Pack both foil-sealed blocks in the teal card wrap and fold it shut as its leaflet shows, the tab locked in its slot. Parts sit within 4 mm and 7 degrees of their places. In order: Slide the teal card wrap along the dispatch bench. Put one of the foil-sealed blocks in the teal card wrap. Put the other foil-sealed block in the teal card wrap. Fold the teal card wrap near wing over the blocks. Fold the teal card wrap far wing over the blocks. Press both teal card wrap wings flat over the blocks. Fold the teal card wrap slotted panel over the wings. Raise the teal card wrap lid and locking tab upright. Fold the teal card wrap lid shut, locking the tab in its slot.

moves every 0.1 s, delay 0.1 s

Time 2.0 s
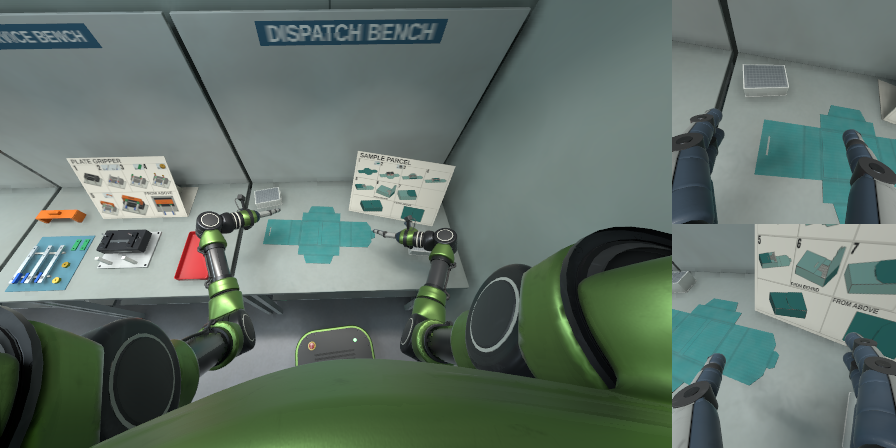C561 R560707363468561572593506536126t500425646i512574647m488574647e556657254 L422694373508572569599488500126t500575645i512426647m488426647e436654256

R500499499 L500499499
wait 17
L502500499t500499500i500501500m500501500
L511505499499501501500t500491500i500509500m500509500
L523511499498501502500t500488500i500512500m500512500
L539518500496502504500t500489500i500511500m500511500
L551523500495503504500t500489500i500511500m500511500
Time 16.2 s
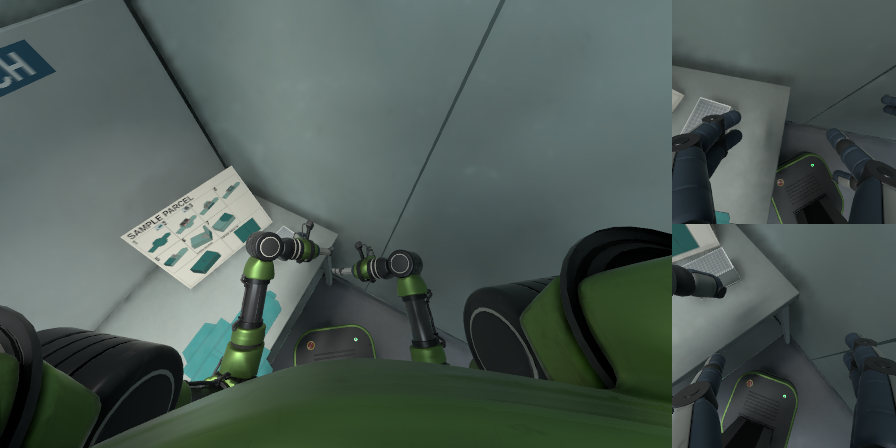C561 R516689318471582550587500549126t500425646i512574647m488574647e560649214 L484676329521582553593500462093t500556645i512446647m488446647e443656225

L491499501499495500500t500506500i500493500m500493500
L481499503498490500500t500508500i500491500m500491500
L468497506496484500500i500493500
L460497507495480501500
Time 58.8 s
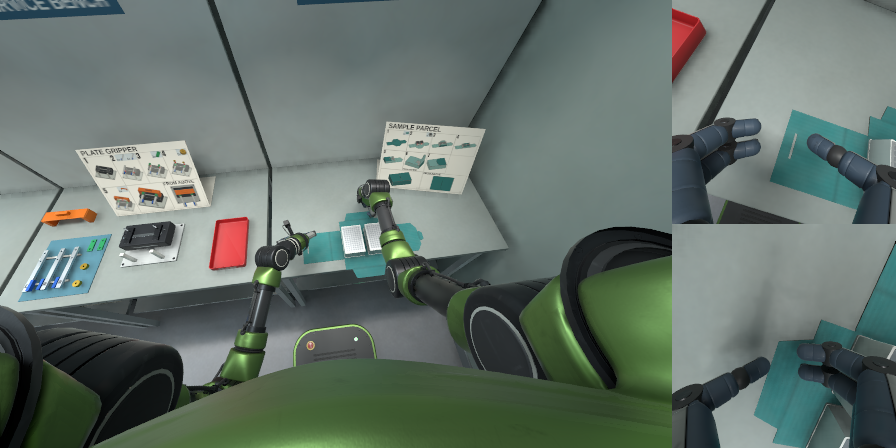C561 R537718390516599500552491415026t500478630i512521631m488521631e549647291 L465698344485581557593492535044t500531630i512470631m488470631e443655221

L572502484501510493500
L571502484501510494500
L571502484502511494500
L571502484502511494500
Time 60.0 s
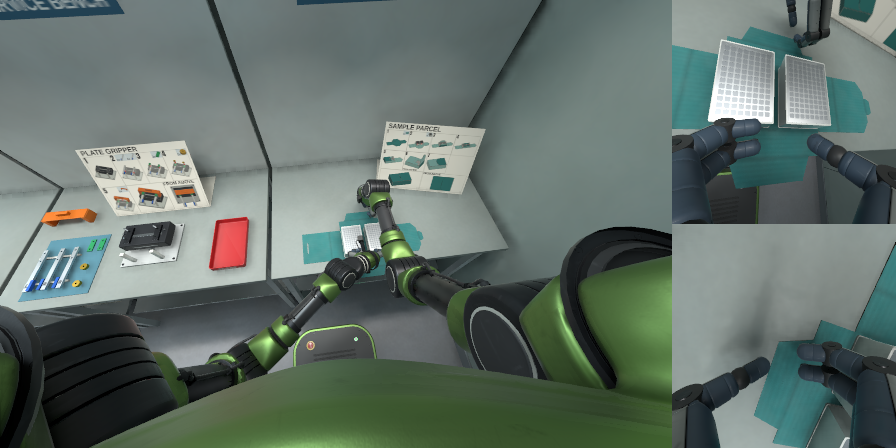C561 R537718390516599500552491415026t500478630i512521631m488521631e549647291 L534702332519578560596473503044t500531630i512470631m488470631e444657236

L510537496
L502528498
L499517498
hold
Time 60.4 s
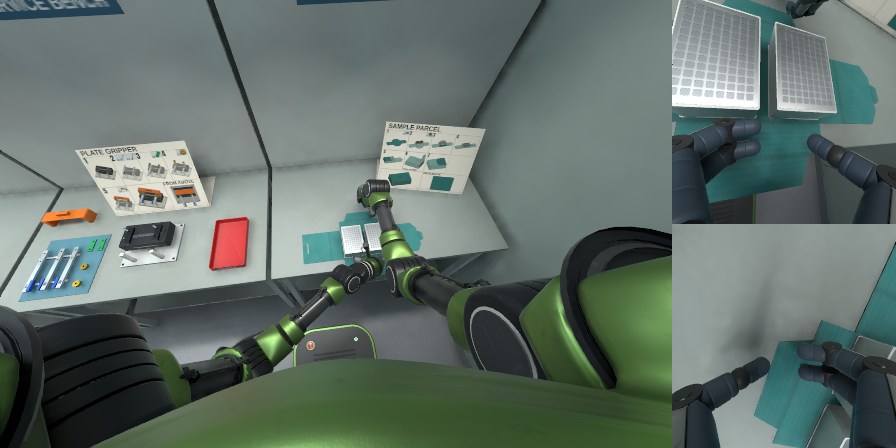C561 R537718390516599500552491415026t500478630i512521631m488521631e549647291 L538713331522577560596472501044t500531630i512470631m488470631e448656239

hold
hold
hold
R500508499500500499500 L500508499
R500515498 L500515499
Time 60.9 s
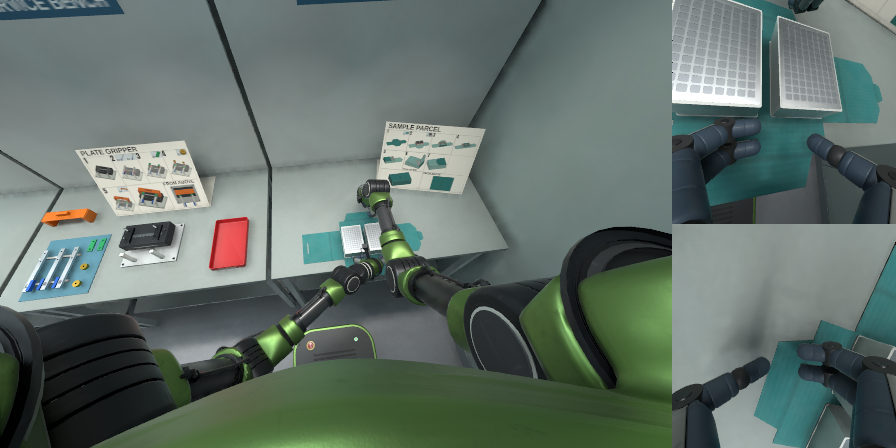C561 R537718390516599500552491415026t500478630i512521631m488521631e549647291 L538714331522577560596472501044t500531630i512470631m488470631e448657239

R499518498 L500520499
R499514497 L500518499
R500507493 L500512499
R501503489
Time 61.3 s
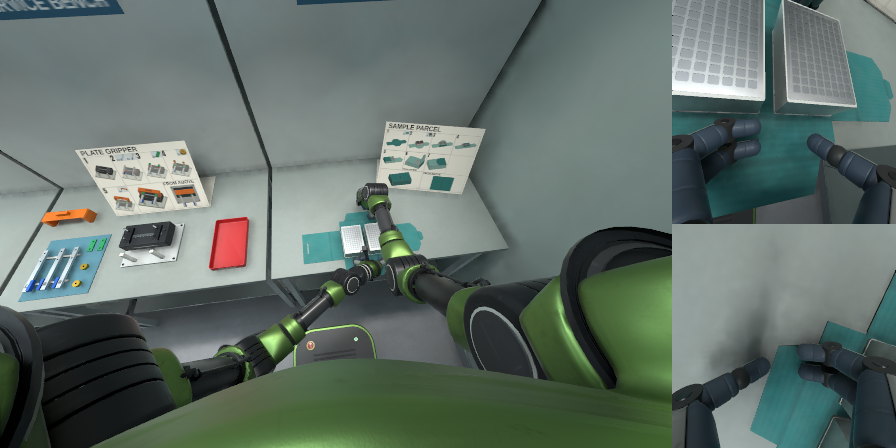C561 R537723390517599500552491415026t500478630i512521631m488521631e548646292 L538719331522577560596472501044t500531630i512470631m488471630e449656240

R501501489
R501501492 Lm500498503
R499501496500500500500 Lm500497503
R497500497
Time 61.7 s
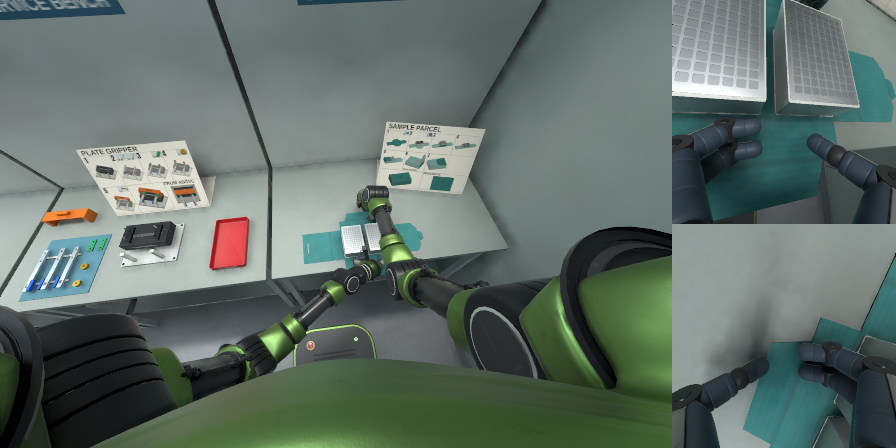C561 R538723388517599500552491415027t500477630i512521631m488521631e549648289 L538720332521577560596473501043t500531630i512470631m488472628e450656241

R497498497t500502500 Lm500496504
R498495497 L500504497
R499491497497500499500 Lm500495505
R499487496495501497500t500503499
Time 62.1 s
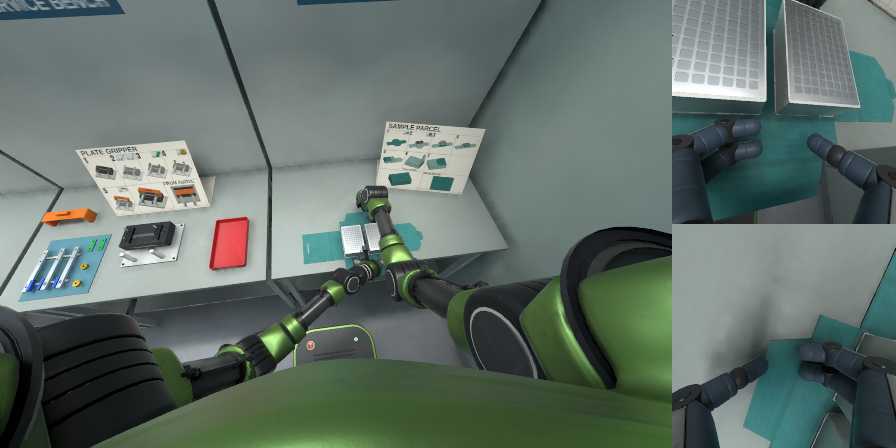C561 R537722388517599500552491415028t500476631i512521631m488521631e549648289 L538720332521577560596473501043t500531630i512470631m488472628e450656241

R499484495492501495500t500504498 Lm500494506
R499483493490501494500 Lm500493506
R500484491489501494500
R500485489488502493500t500505497 Lm500492506
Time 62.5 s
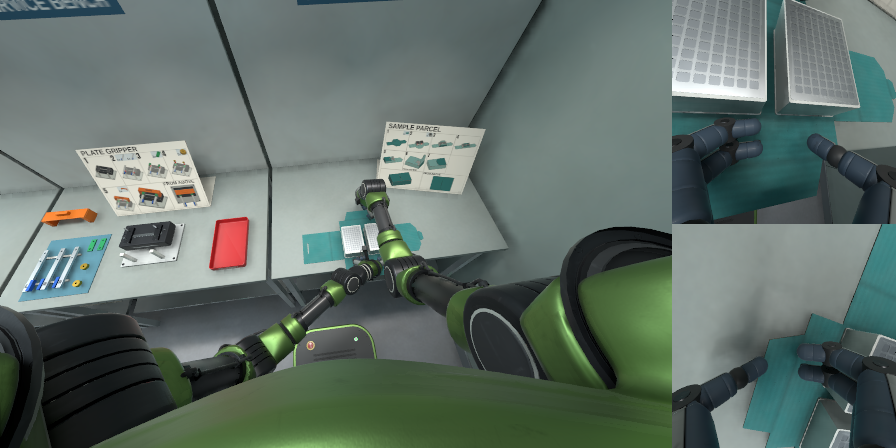C561 R537716387523597491550481415028t500475631i512521631m488521631e547646292 L538719332521577560596473501043t500531630i512470631m488473629e449656240

R501486486488502493500t500506497
R501487483487502492500t500507497 Lm500491506
R501487482487502492500t500506498 Lm500490506
R501487484488502492500t500500501
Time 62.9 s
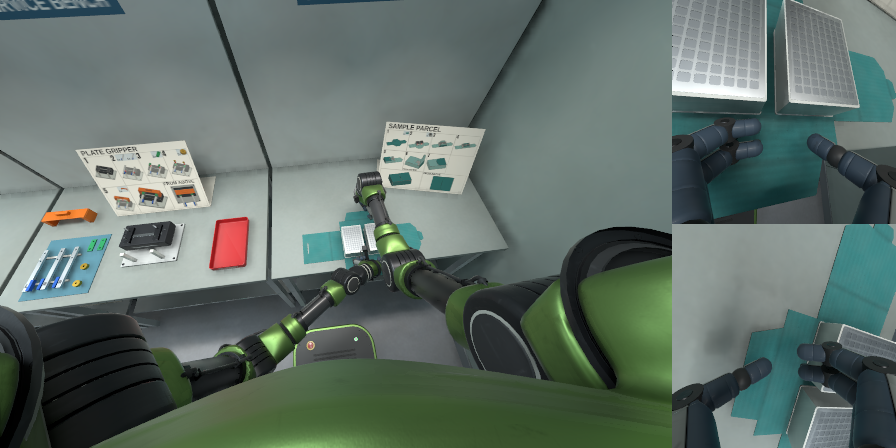C561 R537712382530593478546466418022t500481628i512521631m488521631e545644296 L538719332521577560596473501043t500531630i512470631m488472630e450656241

R501490484489502493500t500497502 Lm500490506
R501493485491501495500 Lm500489505
R501496489494501497500
R501496493 L500504497
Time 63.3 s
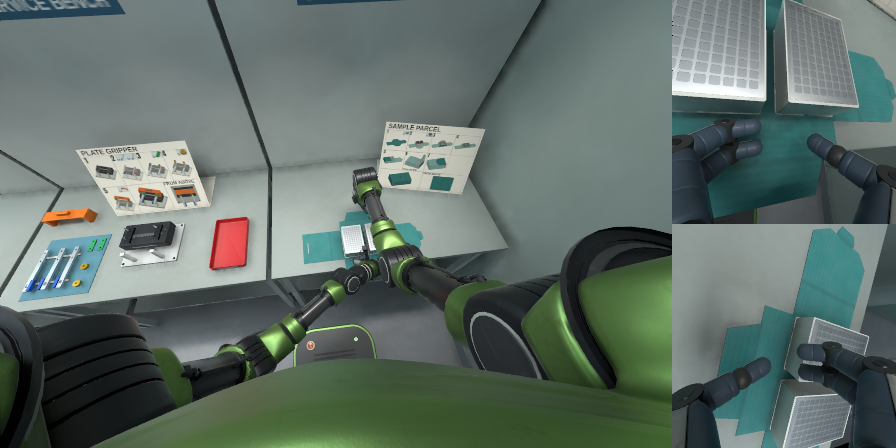C561 R538710377535588468542455421025t500478630i512521631m488521631e544643297 L538719332521577560596473501043t500531630i512470631m488472630e450656241

R502487498500500500500 L499496493m500488505
R503478502503499502500 L496488487
R503478510507500507500 L490486471m500488504
R502485515510501511500 L486488455
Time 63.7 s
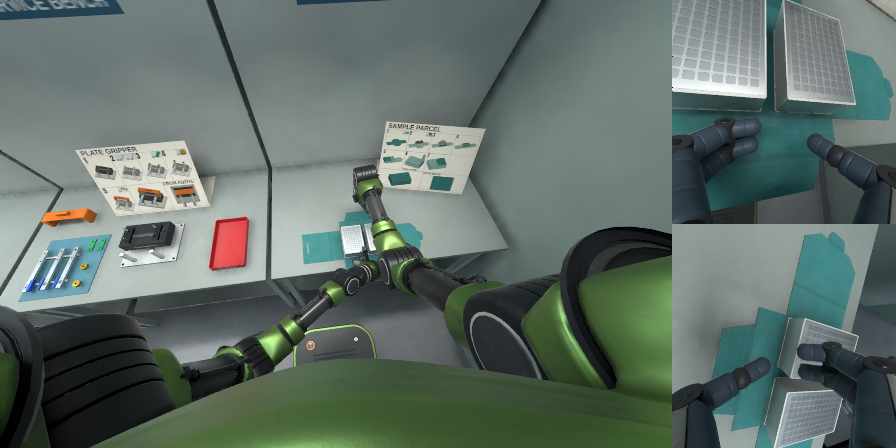C561 R538706377535589469542456421025t500478630i512521631m488521631e544644296 L537718329521578559596473501047t500531630i512470631m488464634e448656239

R503492511509504516500 L487497443m500504498
R504496503505507519500 L492505441m500509496
R506497495501509521500 L498509450
R506497493499510522500 L501509463m500505498
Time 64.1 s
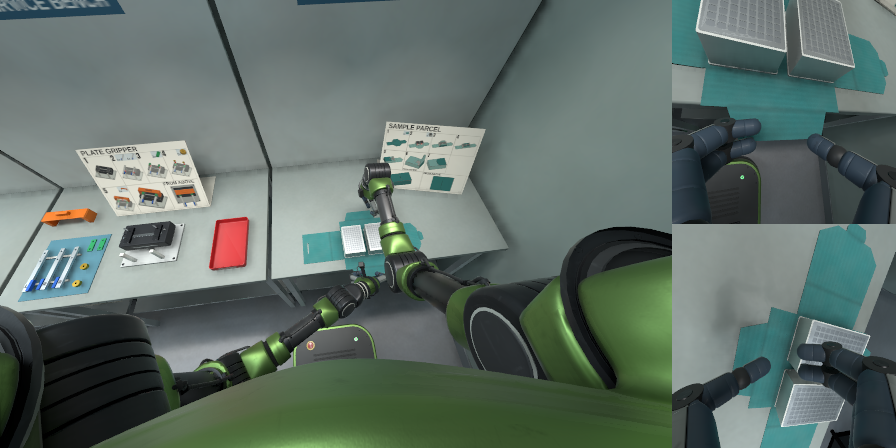C561 R539703380514596475545471415025t500478630i512521631m488521631e549646294 L534717311522577560596472501045t500531630i512470631m488468632e436656230

R506498491498510522500 L502506478m500502499
R506498491497510522500 L501504488
R506498490497510522500
R506498490498510522500
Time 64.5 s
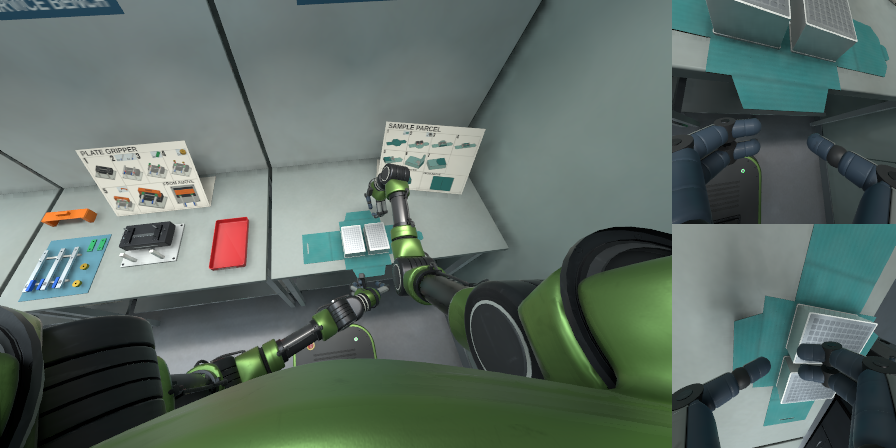C561 R540703378491596473542479412025t500478630i512521631m488521631e553647291 L534719306522577560596472501044t500531630i512470631m488470631e434656229

R506498490498510522500
R506499490498510521500
R505499492498509517500
R503499493498507513500
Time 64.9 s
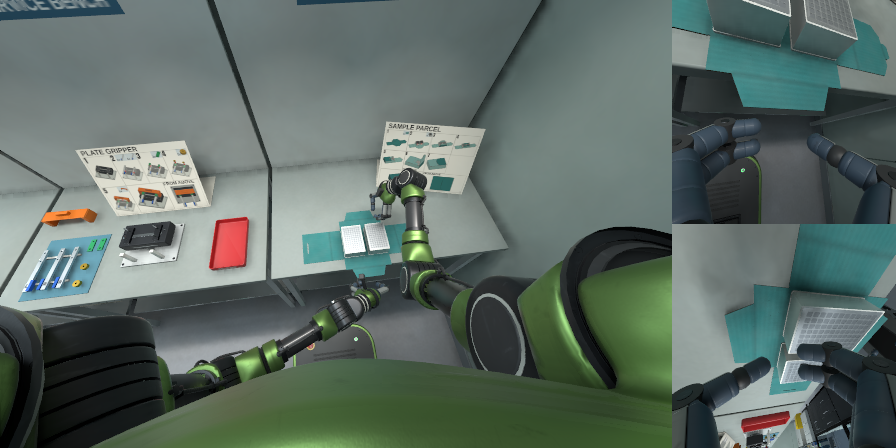C561 R542702375463589473535486407025t500478630i512521631m488521631e558649288 L534719306522577560596472501044t500531630i512470631m488470631e434656229

R501499496499504508500
R500499497
hold
hold
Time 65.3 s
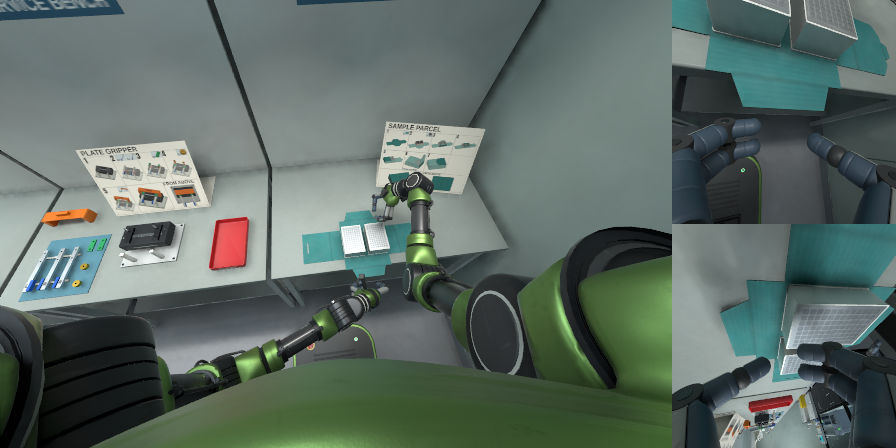C561 R542702374456586474533488406025t500478630i512521631m488521631e559649287 L534719306522577560596472501044t500531630i512470631m488470631e434656229

hold
Rt500499500m500501500
Rt500489507i500510507m500510507
Rt500463513i500537513m500537513
Rt500438505i500564505m500564505
Rt500434490i500566491m500566491
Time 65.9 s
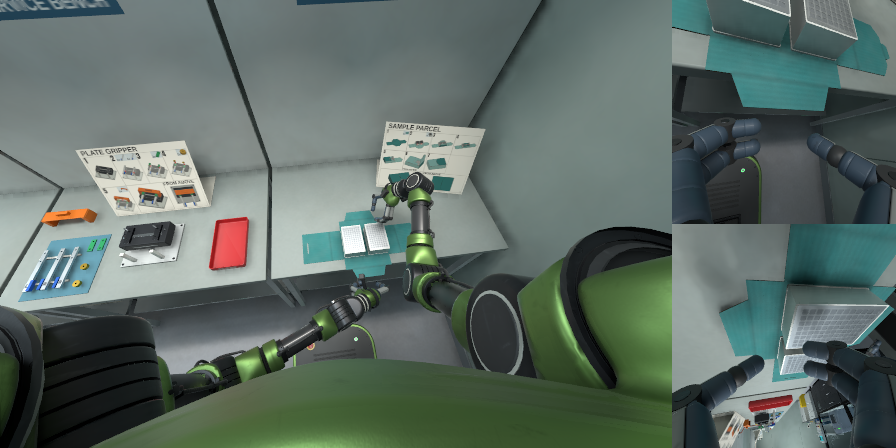C561 R542702374456586473533488406052t500464638i512534639m488534639e560649287 L534719306522577560596472501044t500531630i512470631m488470631e434656229

Rt500456485i500543486m500543486
Rt500479488i500521489m500521488
Ri500508494
hold
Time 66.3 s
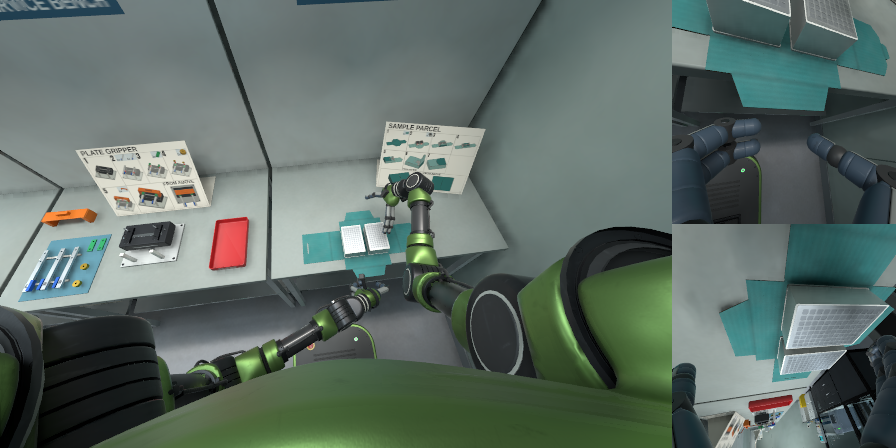C561 R542702374456586473533488406126t500400629i512599631m488599631e560649287 L534719306522577560596472501044t500531630i512470631m488470631e434656229

Rt500505503i500496502m500496502
R500501500t500513509i500487508m500487508
R499503502t500513509i500487508m500487508 L500502499
R499504503t500512508i500488508m500488508 L499513500
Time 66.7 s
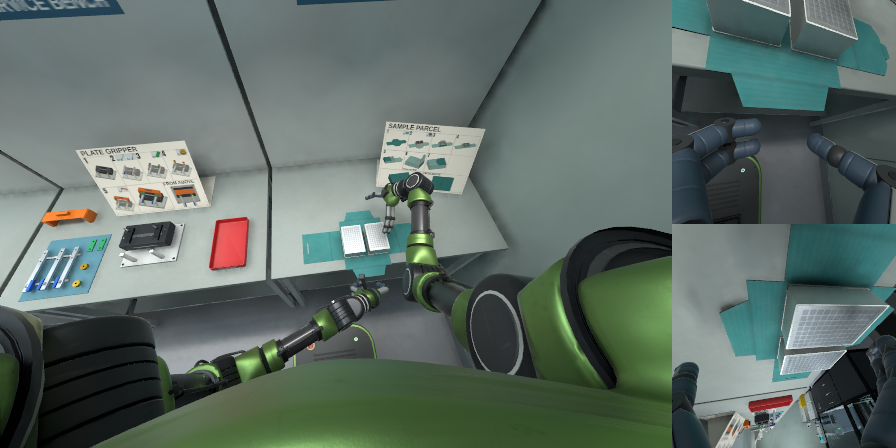C561 R542702374456586473533488406126t500408635i512591636m488591636e560649287 L534719306522577560596472501044t500531630i512470631m488470631e434656229

R499504503t500505503i500499500m500499500 L498524502
R499504503t500514507i500493503m500493503 L497528507
R500505503t500500501i500499501m500498501 L496523512
R500511502t500510505i500490506m500489506 L496514517
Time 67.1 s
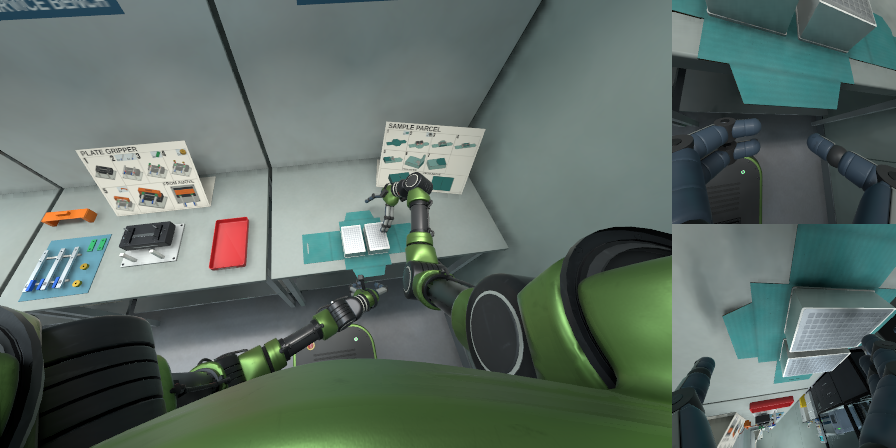C561 R542704376456586473533487406126t500419641i512584640m488585639e560648288 L533727308522577560596472501044t500531630i512470631m488470631e437656231

R500516501t500497499i500501500m500501500 L497503520
R499522499t500505502i500497501m500498501 L498489516
R499524499t500495498i500502500m500502500 L498479511
R499518498i500501500 L498479510
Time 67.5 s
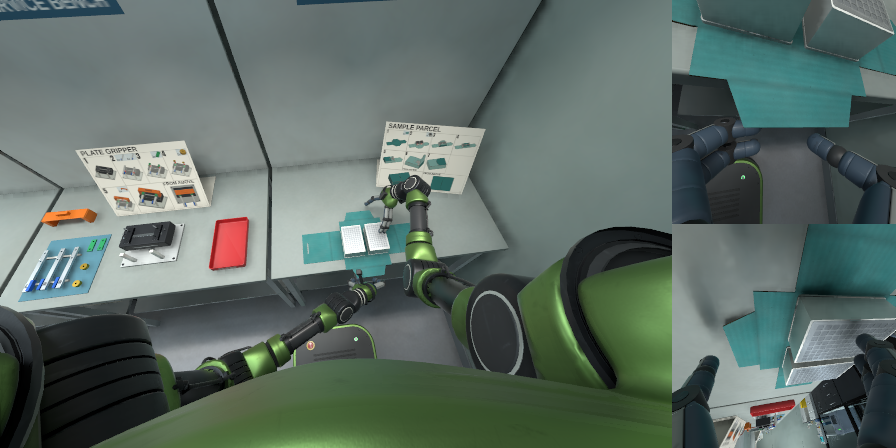C561 R542709376456586473533487406126t500420642i512581641m488582641e560648289 L532727313522577560596472501044t500531630i512470631m488470631e439656232

Rt500496498 L497485512
R500504498 L497491515
L498492516
R500503498501500501500i500497502 L499491516
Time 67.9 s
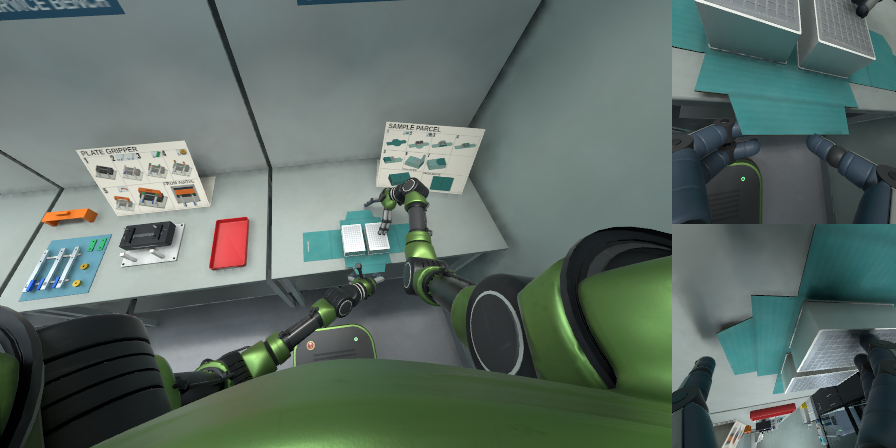C561 R542712377457586473533487406126t500416640i512585640m488583642e560647291 L532722317522577560596472500044t500530629i512470631m488470631e439656232

L499489514
Ri500496502 L499487511i500501499
L498485510t500501501
Ri500495503 L497485510i500502500m500501500
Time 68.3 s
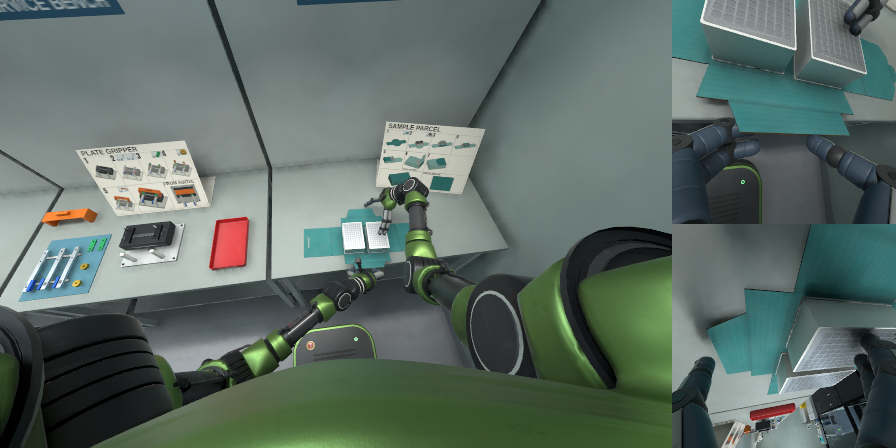C561 R542712377457586472533486407126t500416640i512585640m488583642e560647291 L531718320522577560596472500043t500530629i512470631m488470631e440656232

R499502497502500501500i500494503 L497483512i500501500
L496484515t500495498i500503499m500504498
Ri500493504 L495485517t500488495i500507498m500508497
Ri500493504 L494488520t500482491i500512496m500513495
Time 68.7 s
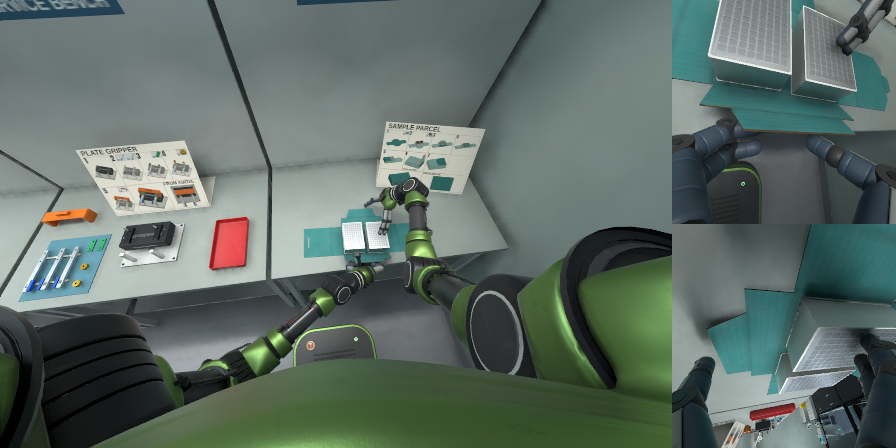C561 R542712376457586472533486407126t500416640i512585640m488583642e560647291 L530714324522577560596472501038t500528629i512473629m488472630e440656232

Ri500493504 L494490521t500485492i500512496m500512496
Ri500492504 L495493522t500493498i500508498m500508499
L495495521t500509508i500496504m500496504
L495495519i500493505
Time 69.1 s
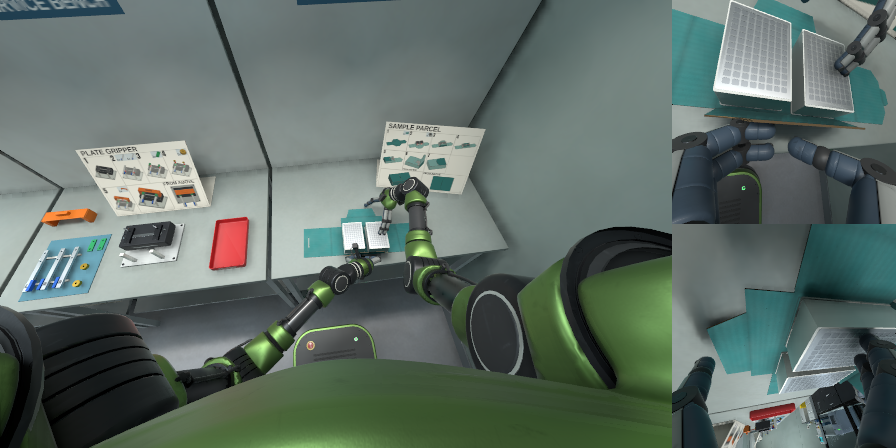C561 R542712376457586472533486407126t500416640i512585640m488583642e560647291 L529711331522577560596472501011t500513622i512484626m488484627e443657234

Ri500491504 L495494516499500500500t500507505i500494505m500496503
L495492515496500499500i500496503
L495492516490500498500i500498501m500499500
Ri500491504 L495495518484500496500t500497499i500502499m500502499
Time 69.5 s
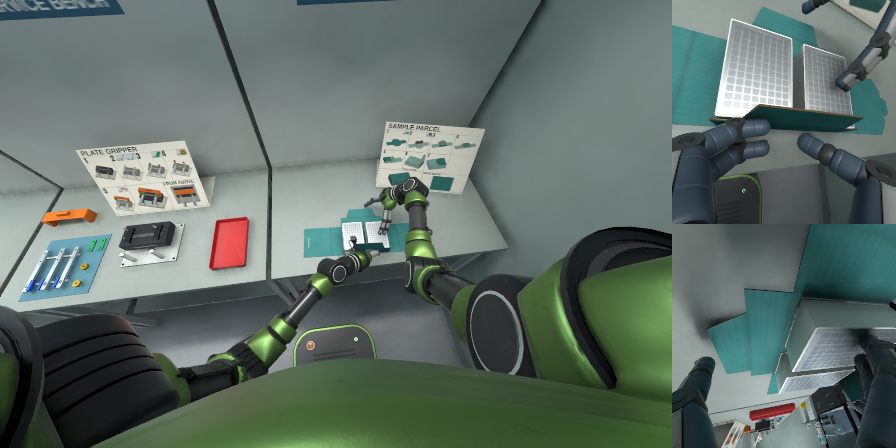C561 R542712376457586472533486407126t500416640i512584641m488583642e560647291 L527709337522578558596472501026t500522629i512478631m488479630e445657236

Ri500492504 L496498521480500495500t500493497i500506497m500505498
Ri500492504 L497501522477500495500t500489494i500510496m500508497
L497503521477500495500t500487493i500512496m500510496
L497505518481501496500t500492496
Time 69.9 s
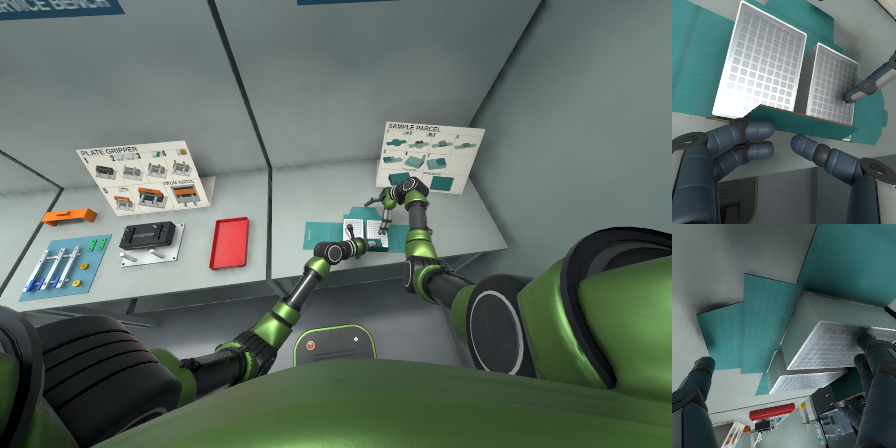C561 R542712377457586472533486407126t500416640i512583641m488583642e560647292 L526709343527589538594467509007t500511624i512487626m488486627e451656246

L498505513486501497500t500508506i500495505m500496503
L499504508i500490506
L499503503i500488507
Ri500492505 Li500490505m500497502
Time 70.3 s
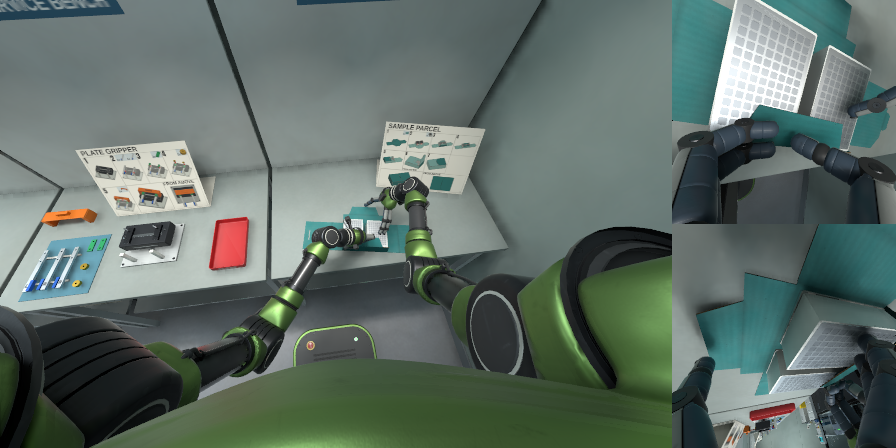C561 R542712376457586472533486407126t500416640i512583641m488583642e560647291 L526710346530592527593466512015t500517629i512485630m488485629e453655252

Lm500497502
L499503499500500500500t500501500i500495502
Li500495501m500496501
Ri500492503 Lm500496502
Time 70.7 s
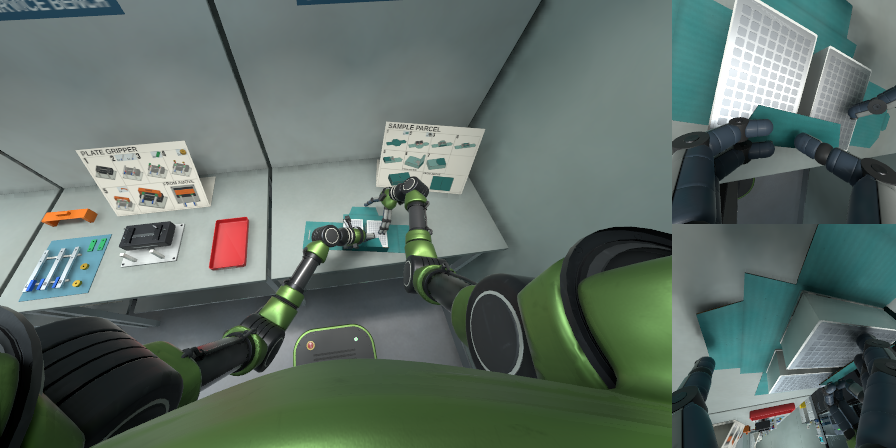C561 R542712377457586472533486407126t500416640i512583642m488583642e560647292 L525710347530592526593466513019t500519629i512481632m488484630e453655253

R498500500501501500500 Li500496501m500496502
R499493505500502498500 L498503499i500497501
R499490509498501495500 Li500498501m500495502
R499492511495500493500i500494502
R498498510493498491500i500502499 Li500499501
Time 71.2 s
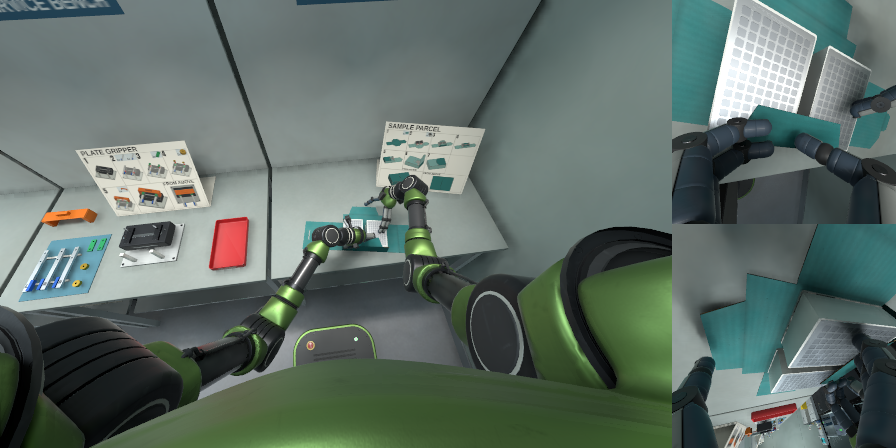C561 R542711378458586471532484407126t500416640i512577644m488583642e560646293 L525710347529592527593466513020t500519629i512480631m488484630e453655253

R499503509492497490500i500506497 Lm500495503
R498506508490497490500i500507497 Li500499500m500494503
R498507507488497490500 Li500499500
R498507505487498492500 Li500499500
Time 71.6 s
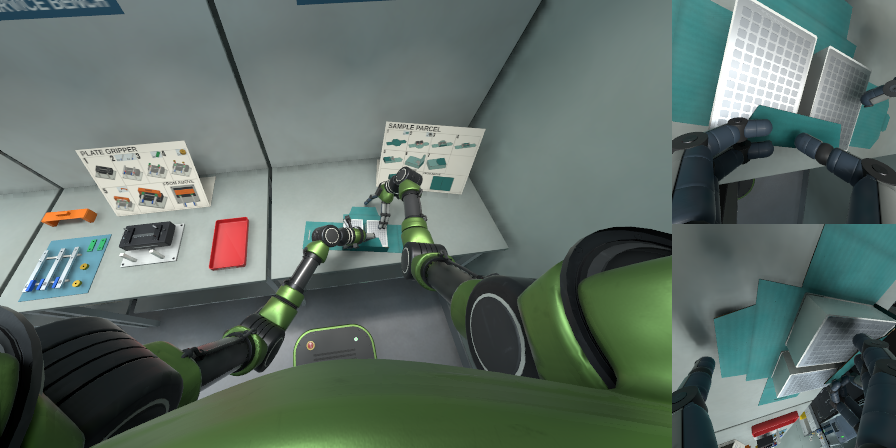C561 R542711381469587461532471410126t500416640i512581642m488583642e558639304 L525710347529592527593466513020t500519629i512480631m488483630e453655253

R498505503490498494500 Li500500501
R499502500493498497500 Lm500494503
R500500497496499498500
R500501493497499499500 Lm500494503
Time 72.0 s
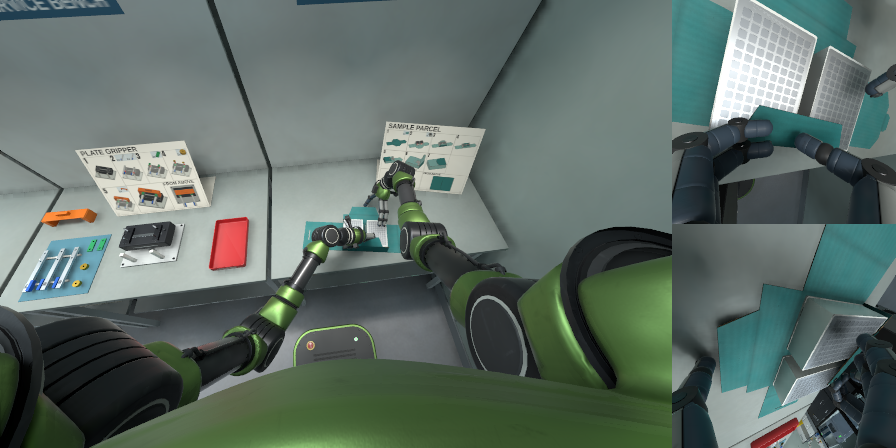C561 R542713382475584452532460414126t500416640i512583642m488583642e557634311 L525710347530592527593466513020t500519629i512481631m488483630e453655253

R499501492 Li500500501m500494503
R499500492
R499496493t500503502 Li500501500m500493503
R500492493498500500500 Lm500493504
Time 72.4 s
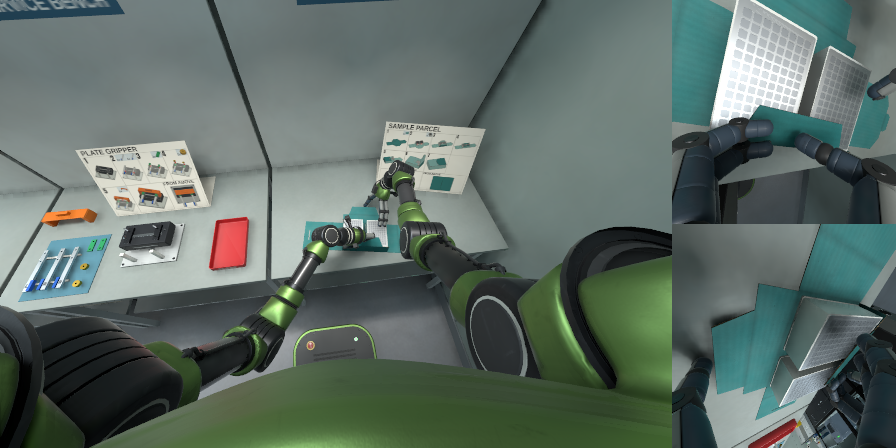C561 R542712381476583450532459415126t500414639i512583642m488583642e557634311 L525710347530592527593466513020t500519629i512481631m488483630e453655253

R500488493498500501500
R501485491498500503500t500504503
R501484489498500504500t500505503
R501484487498500505500t500506503
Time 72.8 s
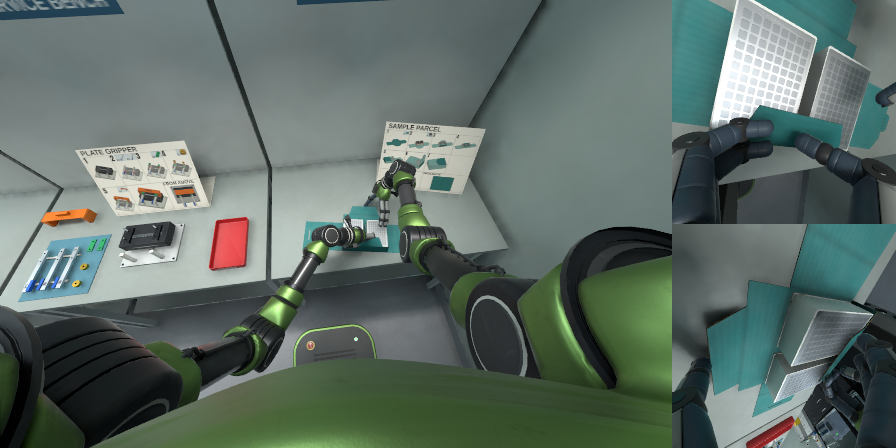C561 R542709379475582449533458415126t500413639i512583642m488583642e558637307 L525709346530592527593466513020t500519629i512482631m488482630e453655252

R501485484498499506500t500506503 Lm500493504
R501488483498499507500t500506503
R502491482498498508500
R502495485498498507500
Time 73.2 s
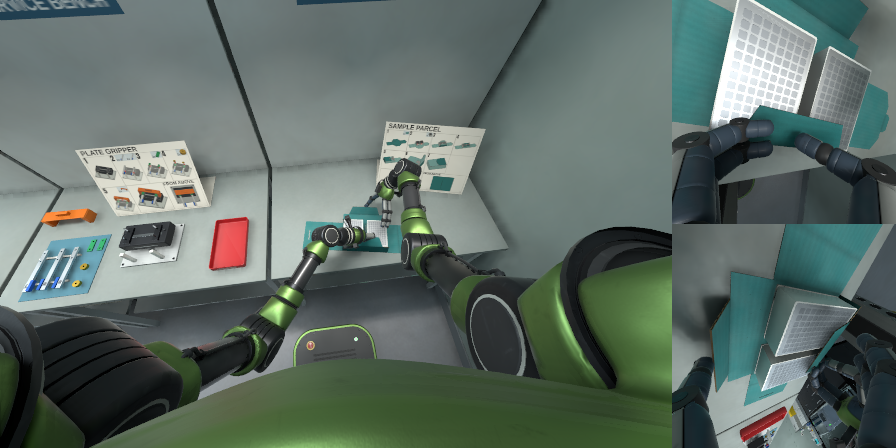C561 R543704375470580448536459416126t500416641i512583642m488583642e559640303 L525709347530592527593466513020t500519629i512482631m488482630e453655253

R502497490
Rt500503501 Lm500493504
hold
hold
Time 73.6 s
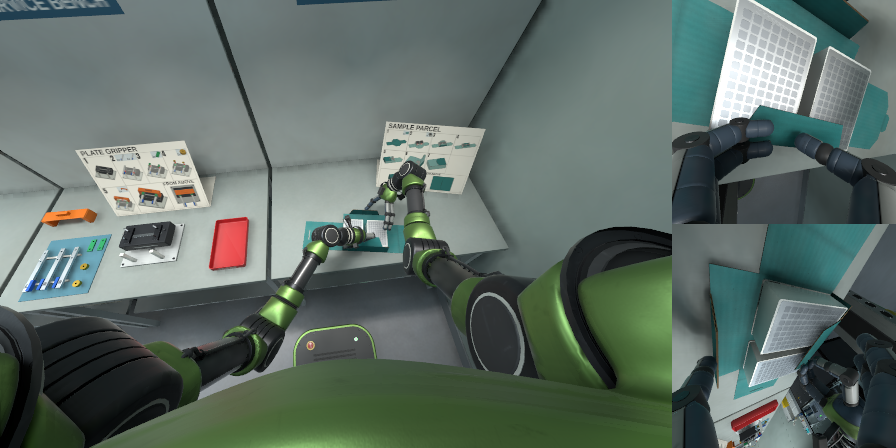C561 R543704372466577446539460417126t500418641i512583642m488583642e560641302 L525709347530592527593466513020t500519629i512482631m488482631e453655253

Rt500501500 Li500500499m500492504
R499500500
R499503505499501499500t500500501
R499507511498501497500t500500501
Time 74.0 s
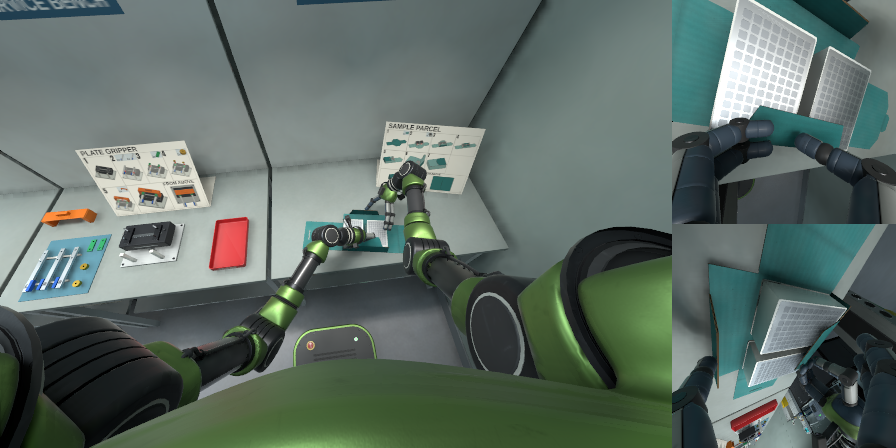C561 R543704372466577446539460417126t500418641i512583642m488583642e560640302 L525709347530592527593466513020t500519629i512482630m488482631e453655253

R498513512498501495500t500500501
R497518510499501495500t500501500
R497518501500500496500 Li500500501
R498516494
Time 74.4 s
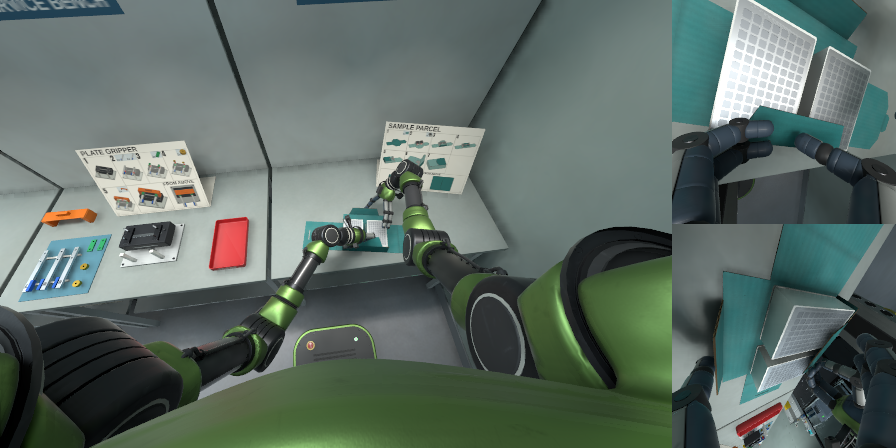C561 R543708376469578445536456418126t500417641i512583642m488583642e559636308 L525709347530592527593466513020t500519629i512482630m488482631e453655253

R499510491501500499500t500500499
R499505490
R500501492500500501500
R500499492t500500501
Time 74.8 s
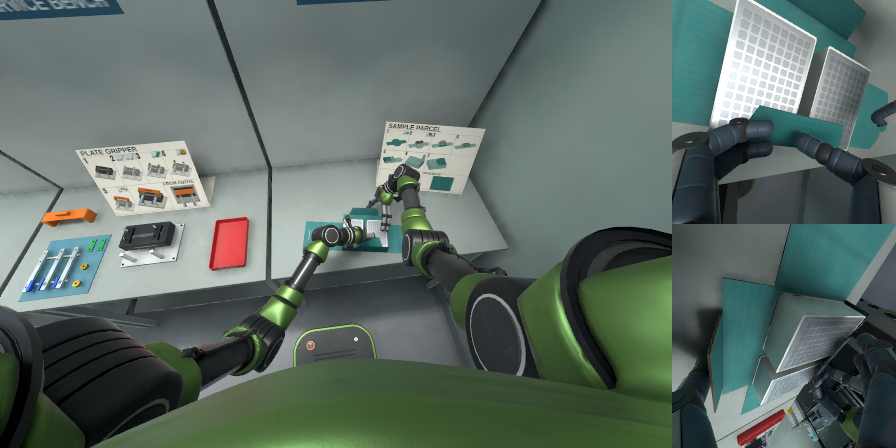C561 R543711374470578446536456417126t500416640i512583642m488583642e559638306 L525709347530592527593466513020t500519629i512482631m488482631e453655253

R500497494500500502500t500500501
R500495494500500502500
R500492494500500502500
R500489494
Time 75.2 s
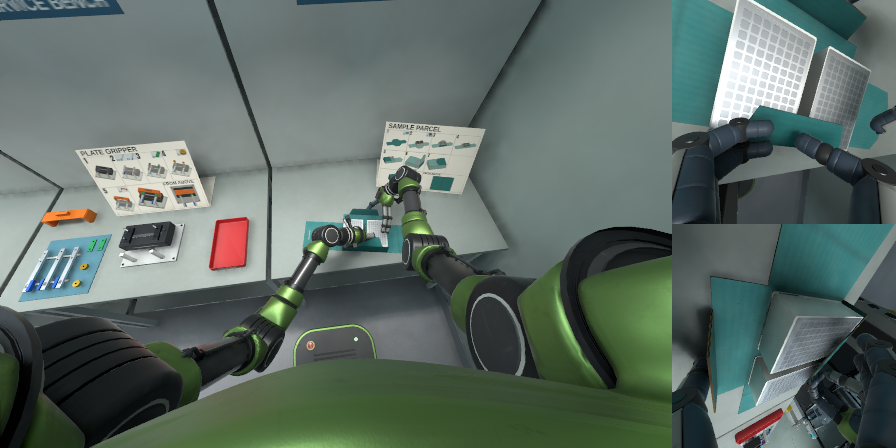C561 R543711372469578446537457417126t500415639i512583642m488583642e559639304 L525709347530592527593466513020t500519629i512482631m488482631e453655253

R499487492499500501500
R499486491t500503502
R499487489499500501500t500504502 Li500501501
R499488488499500502500
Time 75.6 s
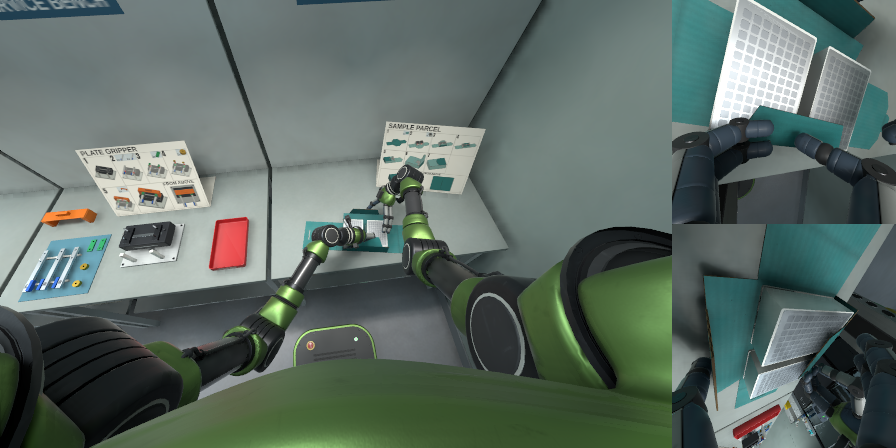C561 R543707370467577445537457417126t500413639i512583642m488583642e559641301 L525709347530592527593466513020t500519629i512482631m488482631e453655253

R499491490t500505503
Rt500505503
Rt500506503
Rt500506503
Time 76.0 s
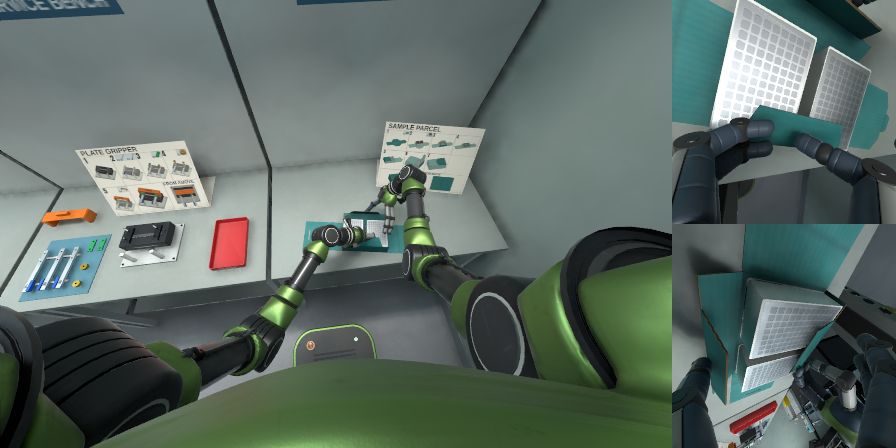C561 R543704368466577446537458417126t500414640i512583642m488583642e559643298 L525709347530592527593466513020t500519629i512482631m488482631e453655253

Li500500499
Rt500505503
R500499495499499500500
R500497491499498501500t500506503
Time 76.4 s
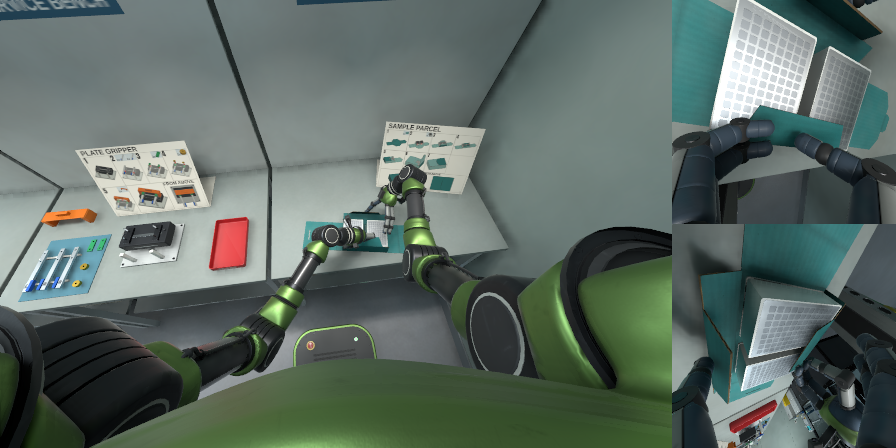C561 R543704368466577446537458417126t500415640i512583642m488583642e559643298 L525709347530592527593466513020t500519629i512482630m488482631e453655253

R500496487499497501500
R500495484499496501500
R502496489
R505497498498499500500t500505502
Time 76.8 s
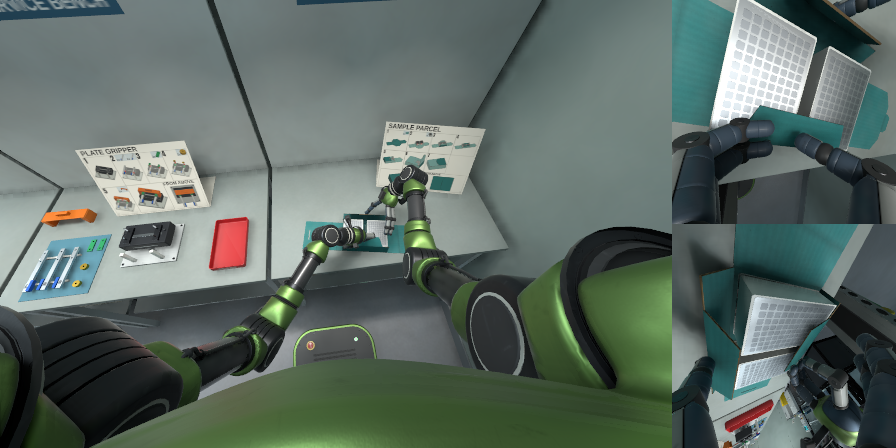C561 R543702365466576445539459418126t500416640i512583642m488583642e559644296 L525709347529592527593466513020t500519629i512482630m488482631e453655253

R509501509498501500500
R514506516498504500500
R517512516499505500500 Li500499501
R518517512500506499500t500502501
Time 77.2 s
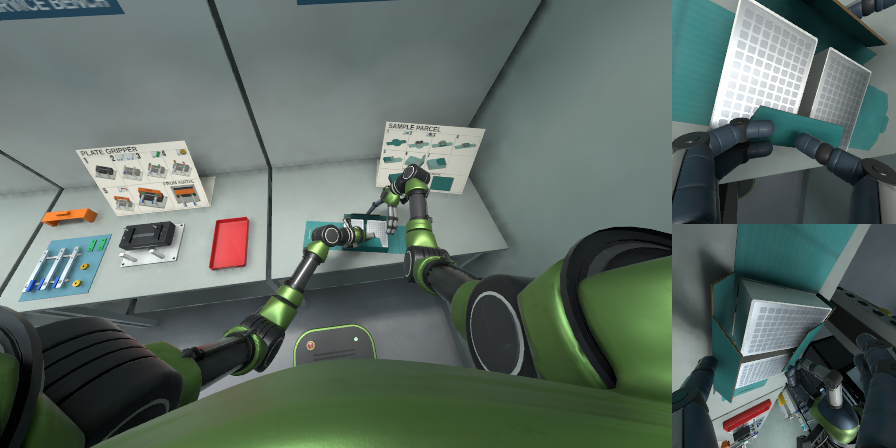C561 R546702367465576444540458418126t500419641i512583642m488583642e561643298 L525709347530592527593466513020t500519629i512482630m488482631e453655253

R516517502501506499500t500501501
R511514492501506499500t500499500
R506507485502505500500 Lm500492503
R502500482503503500500t500499500
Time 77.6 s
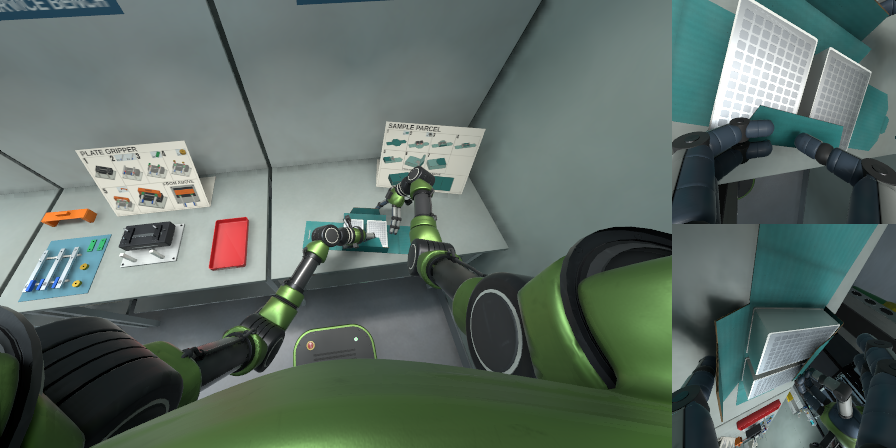C561 R551708369462576447534458416126t500418641i512583642m488583642e563641300 L525709347529592527593466513020t500519629i512482631m488482631e453655253

R499495481504503500500
R497493480505503500500t500501500
R495496479507504501500
R494499477509505501500
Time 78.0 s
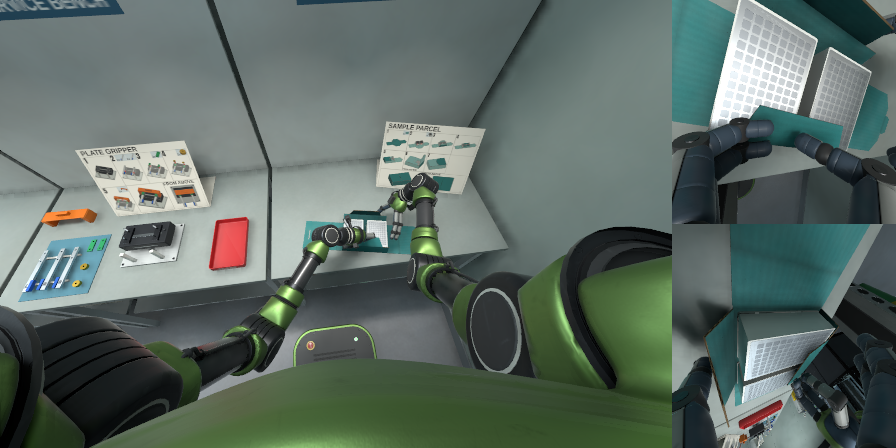C561 R551707364460578452531462413126t500415640i512583642m488583642e562647291 L525709347530592527593466513020t500519629i512482631m488481630e453655253

R495501480509505501500 Lm500493504
R497501486506504501500
hold
hold
